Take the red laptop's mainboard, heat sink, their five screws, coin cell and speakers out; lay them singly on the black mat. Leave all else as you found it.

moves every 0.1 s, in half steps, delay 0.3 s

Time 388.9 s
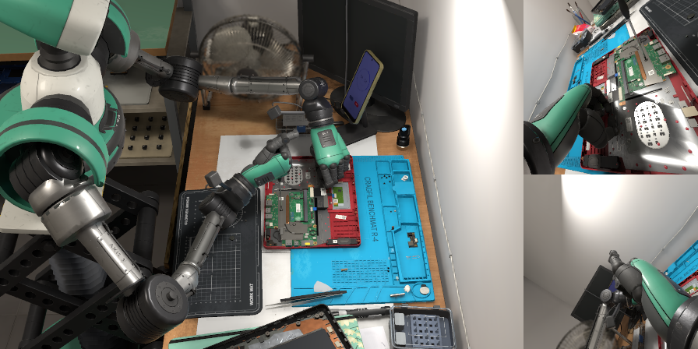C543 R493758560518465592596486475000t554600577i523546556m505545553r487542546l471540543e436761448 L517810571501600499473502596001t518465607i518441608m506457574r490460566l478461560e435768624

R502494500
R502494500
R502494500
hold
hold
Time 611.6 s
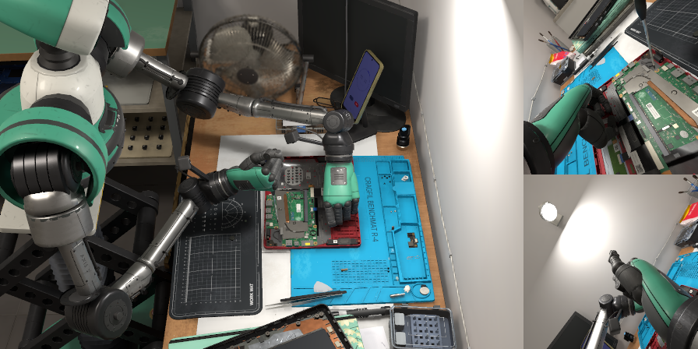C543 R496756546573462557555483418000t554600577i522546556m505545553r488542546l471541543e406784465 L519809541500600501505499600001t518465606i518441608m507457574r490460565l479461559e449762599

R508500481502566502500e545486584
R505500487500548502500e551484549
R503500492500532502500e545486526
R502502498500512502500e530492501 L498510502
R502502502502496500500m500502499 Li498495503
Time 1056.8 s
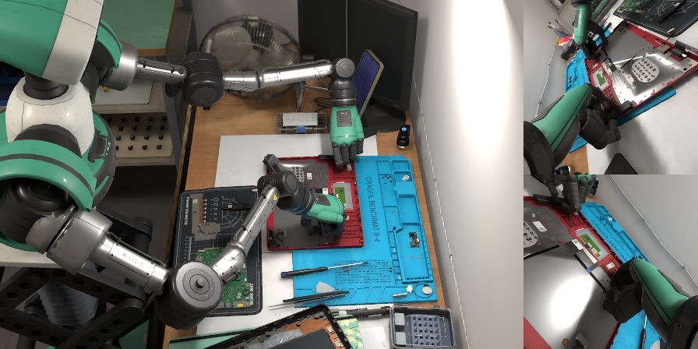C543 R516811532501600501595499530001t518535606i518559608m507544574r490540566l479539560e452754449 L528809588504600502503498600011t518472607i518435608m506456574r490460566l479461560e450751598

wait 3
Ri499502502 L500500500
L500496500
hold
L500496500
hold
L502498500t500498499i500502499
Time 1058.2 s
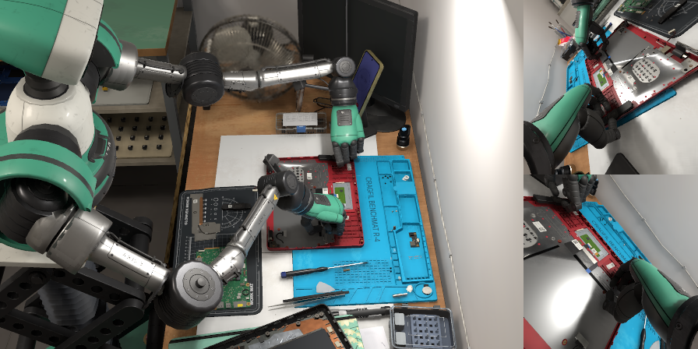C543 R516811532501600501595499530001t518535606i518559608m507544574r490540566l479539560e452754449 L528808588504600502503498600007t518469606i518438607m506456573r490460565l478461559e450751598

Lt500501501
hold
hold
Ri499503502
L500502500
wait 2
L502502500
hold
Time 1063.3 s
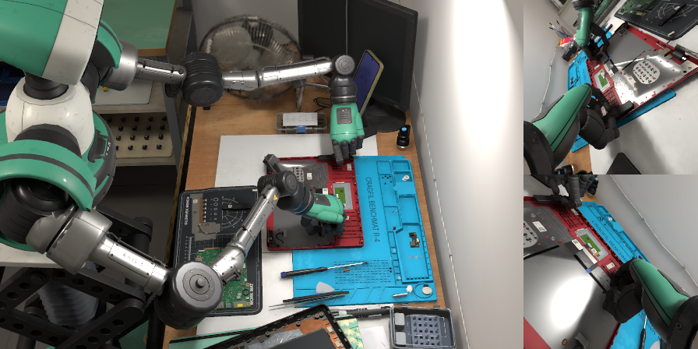C543 R516811532501600501595499530001t518535606i518559608m507544574r490540566l479539560e452754449 L528807588504600502503498600005t518468606i518439608m507455563r490457556l478458551e450751598

L500490500
L500490500
L502490500
L502492500
L500494500
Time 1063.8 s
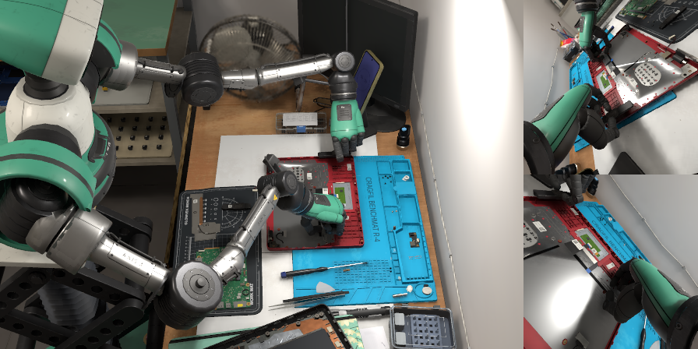C543 R516811532501600501595499530001t518535606i518559608m507544574r490540566l479539560e452754449 L528804588504600502503498600005t518468606i518439608m507455563r490457556l478458551e450752599

L500498500
Ri499502502
hold
hold
L500498500
L500494498
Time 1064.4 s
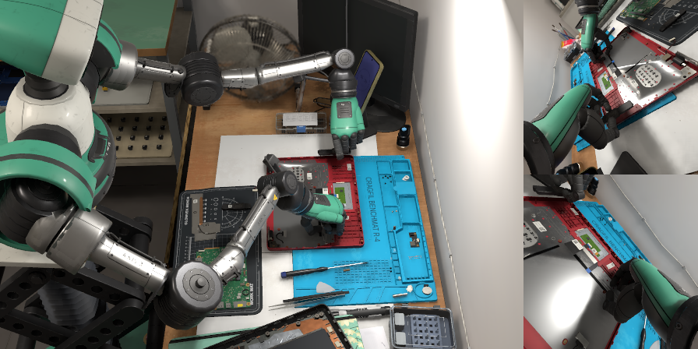C543 R516811532501600501595499530001t518535606i518559608m507544574r490540566l479539560e452754449 L528803588504600502503498600005t518468606i518439608m507455563r490457556l478458551e450751599

L495492492
L488490485
L478490476
L469490473
L459494472
L451496473
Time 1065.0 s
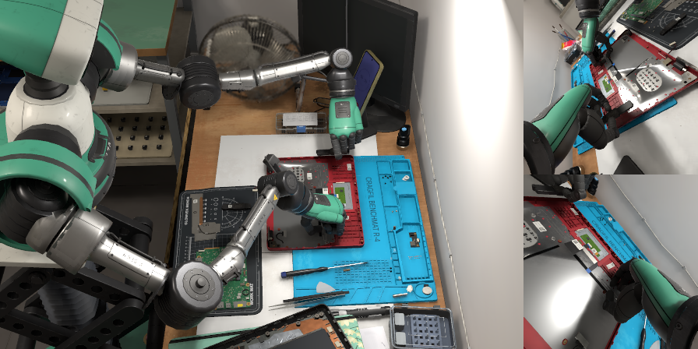C543 R516811532501600501595499530001t518535606i518559608m507544574r490540566l479539560e452754449 L526800586504600502503498600005t517468606i518439608m507455563r490457556l478458551e447756599

L441498478
L436500482500498502500
L434500484e439536528
L434500484498498502500e438524544
L432500483e438518542
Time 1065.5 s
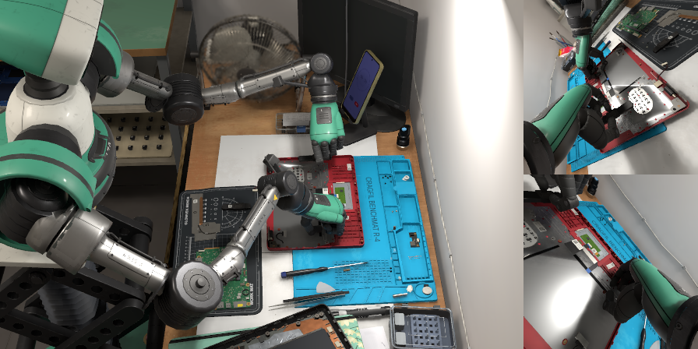C543 R516811532501600501595499530001t518535606i518559608m507544574r490540566l479539560e452754449 L512799579504600502503498600005t517468606i518439608m507455563r490457556l478458551e435768600

L432502483
L432502483500498500500e440516526
L434502484e441510534
L434500482e443508530
L432500483498500502500
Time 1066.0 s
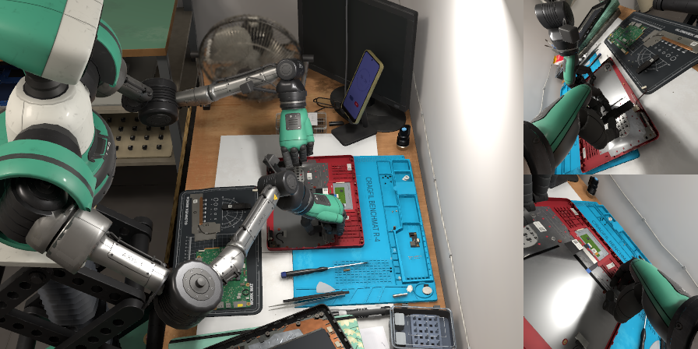C543 R516811532501600501595499530001t518535606i518559608m507544574r490540566l479539560e452754449 L495799575504600502501498600005t517468606i518439608m507455563r490457556l478458551e419774609

L432500483498498502500
L432500485
L434500484
L438504486
L446508487
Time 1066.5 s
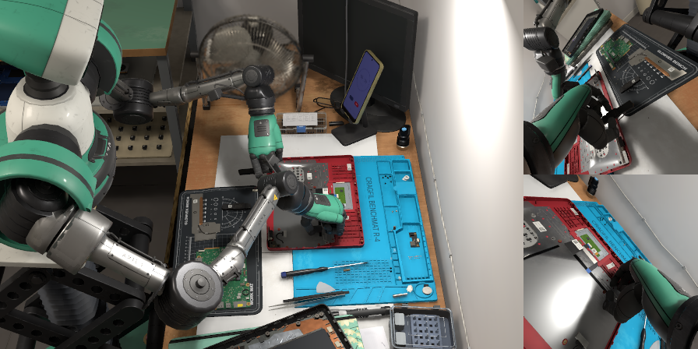C543 R516811532501600501595499530001t518535606i518559608m507544574r490540566l479539560e452754449 L479799571504600502500498600005t517468606i518439608m507455563r490457556l478458551e406776613

L457516490500498502500
Ri500501502 L471522493
L483528496
L494530497
L500528500
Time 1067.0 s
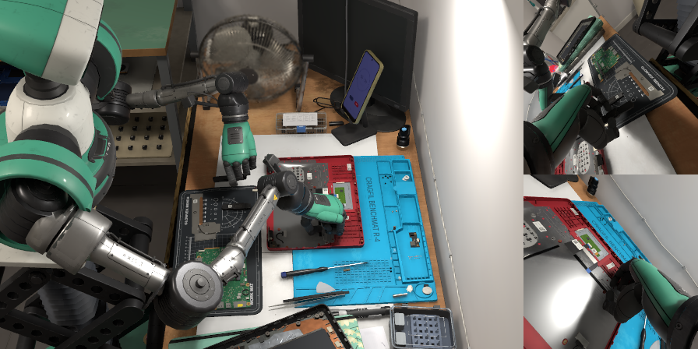C543 R516811532501600501595499530001t518535606i518559608m507544574r490540566l479539560e452754449 L465802568504600502499498600005t517468606i518439608m507455563r490457556l478458551e391777615

L502520500
Ri499502502 L500512500
L500504500
hold
Lt501494497
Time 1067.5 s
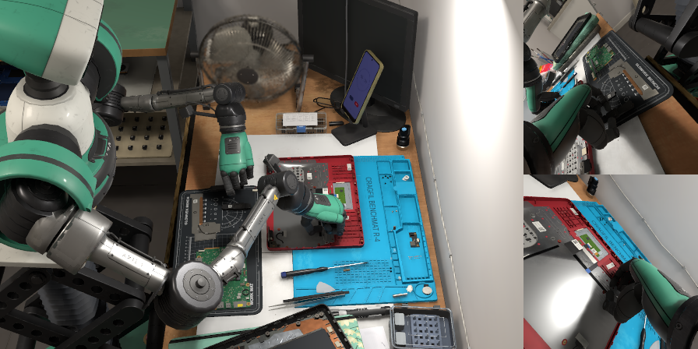C543 R516811532501600501595499530001t518535606i518559608m507544574r490540566l479539560e452754449 L464808567503600502499498600005t517468606i518439608m507455563r490457556l478458551e388777614

hold
L502502500
L502506500e497504492
L500510500
L500508500
L500506500
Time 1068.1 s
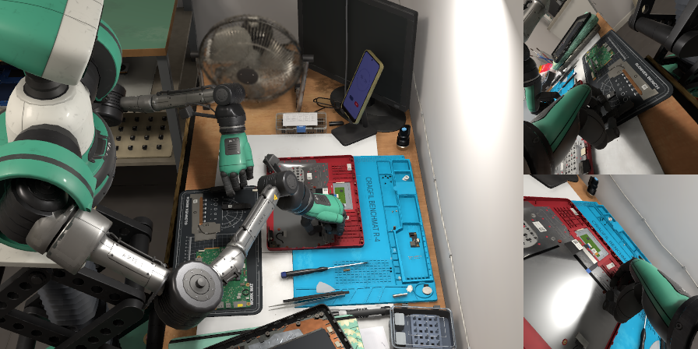C543 R516811532501600501595499530001t518535606i518559608m507544574r490540566l479539560e452754449 L464808567503600502499498600005t518468606i518439608m507455563r490457556l478458551e388777614

L502504500
L500506500
Ri499502501
L500504500
L502506500
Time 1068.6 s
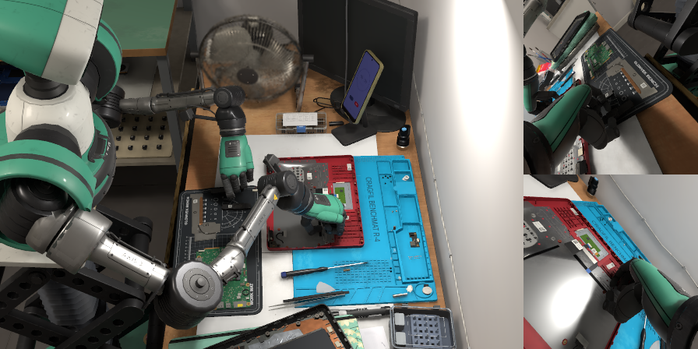C543 R516811532501600501595499530001t518535606i518559608m507544574r490540566l479539560e452754449 L464810567503600502499498600005t518468606i518439608m507455563r490457556l478458551e388777613

L500506500
L500500500
hold
hold
hold
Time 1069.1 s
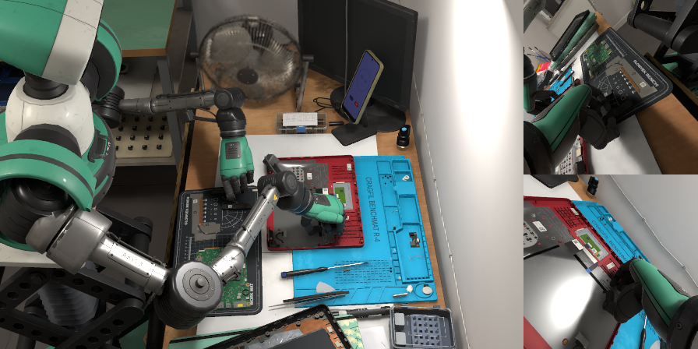C543 R516811532501600501595499530001t518535606i518559608m507544574r490540566l479539560e452754449 L464811567503600502499498600005t518468606i518439608m507455563r490457556l478458551e387777613

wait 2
Ri500501502 Li501506498
Lt500497499i500503499
Lt500501500i500500499
Ri499501502 Li500499500
Lt500502500i500498500
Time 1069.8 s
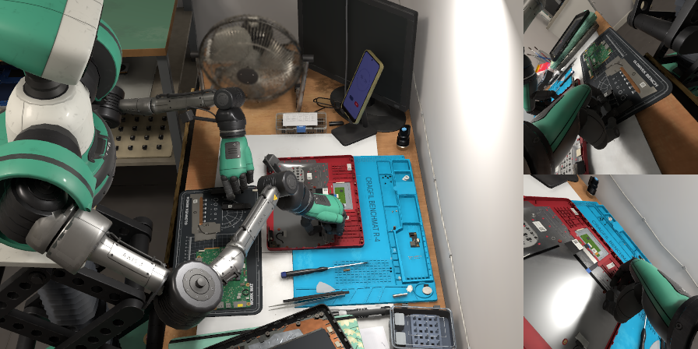C543 R516811532501600501595499530001t518535606i518559608m507544574r490540566l479539560e452754449 L464811567503600502499498600005t518468606i518439608m507455563r490457556l478458551e387777613

Lt500503500i500496500m500500501
Lm500501504r500501502l500501501
Lm500500506r500502506l501502505
Lm500500506r500501504l500501504
Lm500500506r500503504l501501506
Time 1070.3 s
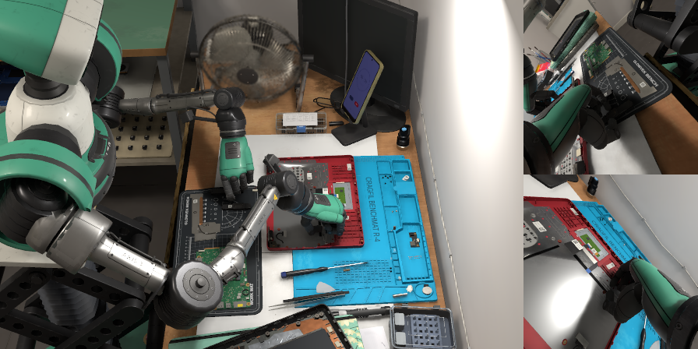C543 R516811532501600501595499530001t518535606i518559608m507544574r490540566l479539560e452754449 L464811567503600502499498600010t518471606i518436607m507456564r490457556l478459551e387777613

Lm500501505r500502504
Ll501501504
Ll500500502
Lr500499502
R498508498 L502498500
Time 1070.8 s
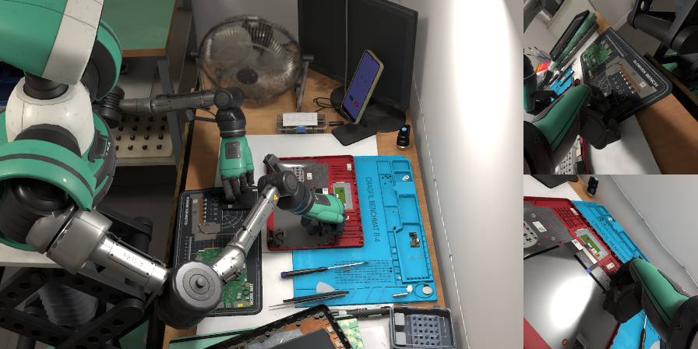C543 R516811532501600501595499530001t518535606i518559608m507544574r490540566l479539560e452754449 L464811567503600502499498600010t518471606i518435607m507457573r490461563l479461558e387777613

R498504498i499502502 L502496500
R498498498 L500490500i499500500
R500488498 L500482502
R500474500 L500472500
R500458500i500500499 L500462500i500499500
R496446498t500494500i500504498 L500450500t499505500i499495500
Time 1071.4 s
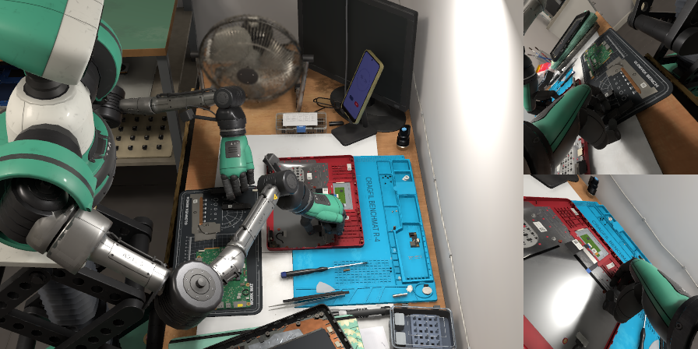C543 R515810532500600500595500530001t518535606i518560610m507544574r490540566l479539560e452754449 L464809568503600502499498600010t518471606i517435607m507457574r490460566l479461560e388777614

R491438491t499489501i499510498 L500442502
R478432482t499489502 L500432504
R467426473t499494501e502474462 L501426506i500499500e529482527
R459426468t500498499e500472456 L501422508e533464547
R454428466 L499426508e533456553
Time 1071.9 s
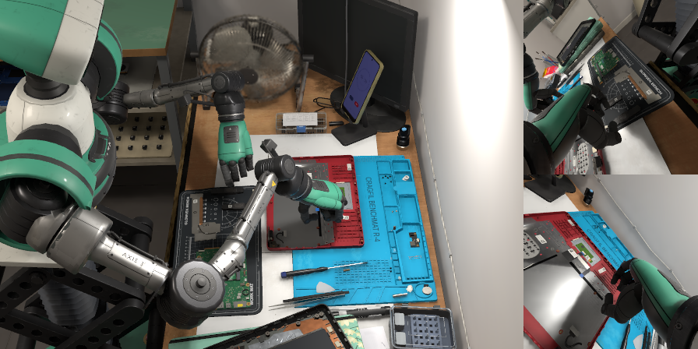C543 R513796531500600500595500530015t517526607i517569608m507544574r490540566l479539560e454750445 L464796568503600502499498600017t517476606i517430608m507457574r490460566l479461560e392776616

R461442470 L499440508e526464540
R472458479 L501458506e519474526
R485476487 L500476502e510484515
hold
hold
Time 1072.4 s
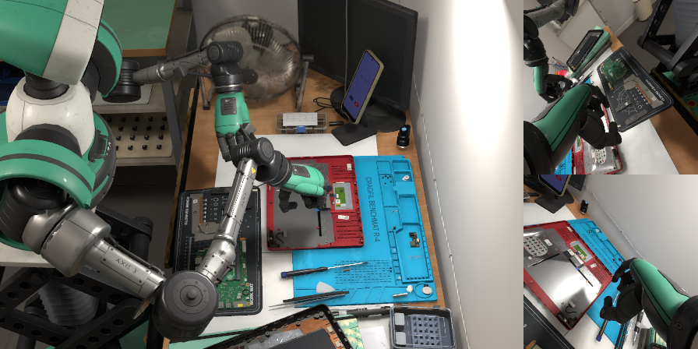C543 R504781523501600501595499530018t517524606i517570608m507544574r490540566l479539560e452745435 L464780570503600502499498600018t517476606i517430608m507457574r490460566l479461560e399768626

hold
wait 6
L498498500
hold
hold
hold
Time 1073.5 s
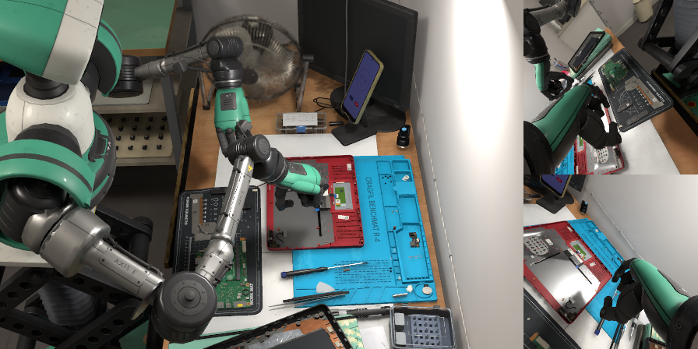C543 R503779523500600500595500530018t517524606i517570608m507544574r490540566l479539560e452744435 L464778570503600502499498600018t517476606i517430608m507457574r490460566l479461560e400767627

hold
hold
hold
L500500500
hold
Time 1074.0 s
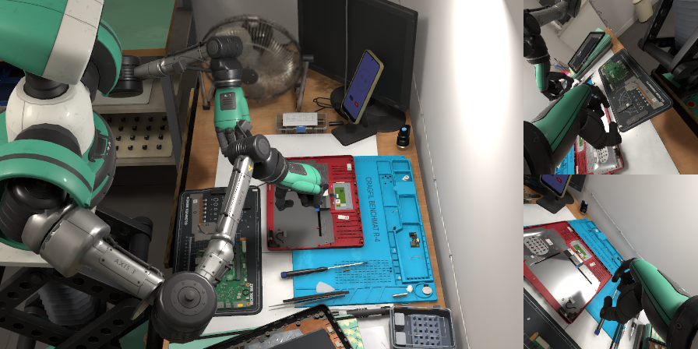C543 R503779523500600500595500530018t517524606i517570608m507544574r490540566l479539560e452744435 L464778570503600502499498600018t517476606i517430608m507457574r490460566l479461560e399767627

hold
hold
hold
hold
hold
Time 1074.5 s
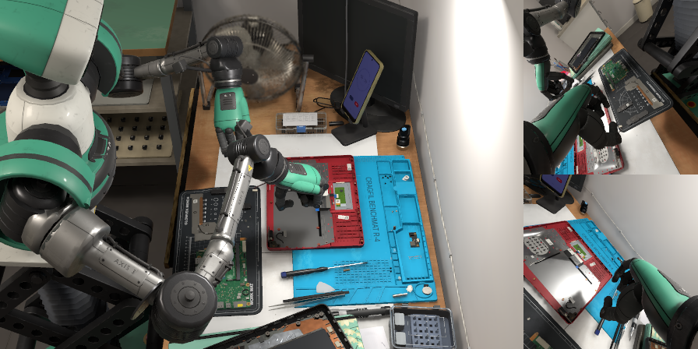C543 R503779523500600500595500530018t517524606i517570608m507544574r490540566l479539560e452744435 L464778570503600502499498600018t517476606i517430608m507457574r490460566l479461560e399767627

done
